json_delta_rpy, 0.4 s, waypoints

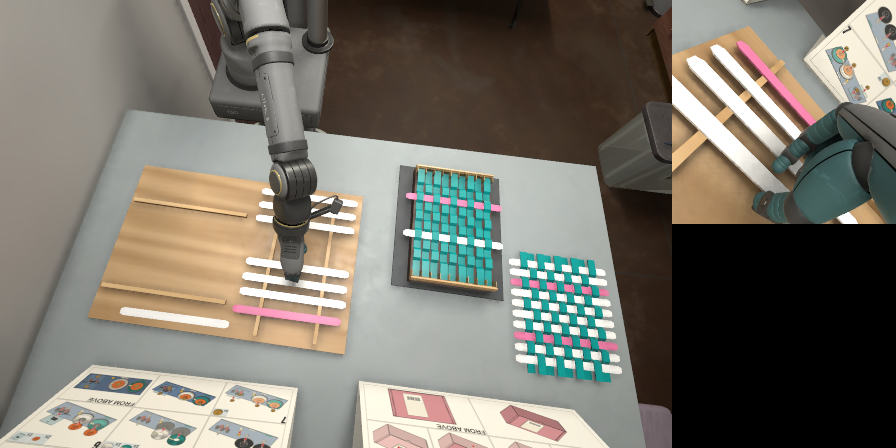R 588 194 27, 0 -1 -100, 100 -3 0, 10, tips 12 23 104, 13 56 105, 6 36 62. Base. Camera 717 257 690, -33 1 -94, -10 99 5

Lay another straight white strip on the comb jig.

{"arm": {"position": {"x": 0.0, "y": 0.0, "z": -2.0}, "rotation": {"roll": 0.0, "pitch": -0.1, "yaw": 0.0}, "grip": 0.08, "thumb": {"thumb_x": 0.5, "thumb_y": 4.0, "thumb_z": 0.0}, "index": {"index_x": 0.0, "index_y": -3.0, "index_z": 0.0}, "middle": {"middle_x": 0.0, "middle_y": 0.0, "middle_z": 0.1}}, "base": {"forward": 0.0, "left": -0.4, "turn_left": 0.0}}
